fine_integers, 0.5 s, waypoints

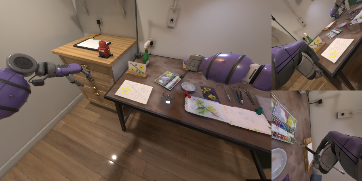R 590 -550 162, 2 -75 -67, 99 -9 13, 0, tips 18 37 106, 19 54 107, 6 45 63, -10 43 56. L 619 131 190, 13 -25 -96, -45 85 -28, 32, tips 15 -23 124, 21 -70 126, 4 -70 125, -13 -71 122. Base. Camera 176 -23 522, 66 -19 -72, -28 -96 0
58955,-55026,16249,18193,15689,-6802,0,1835,3691,10618,1894,5374,10726,644,4455,6299,-1000,4274,5577,61881,13136,18988,-7384,29531,-4261,3177,1495,-2344,12441,2126,-7032,12572,396,-7009,12524,-1261,-7078,12155,0,0,0

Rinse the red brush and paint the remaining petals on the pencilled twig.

62854,-62614,10133,19786,13465,-4944,0,1925,4709,10200,2211,4001,9579,642,4460,6296,-999,4278,5571,61890,13142,18949,-7384,29539,-4266,3180,1498,-2366,12440,2129,-7037,12571,398,-7015,12520,-1273,-7070,12152,3,3,0
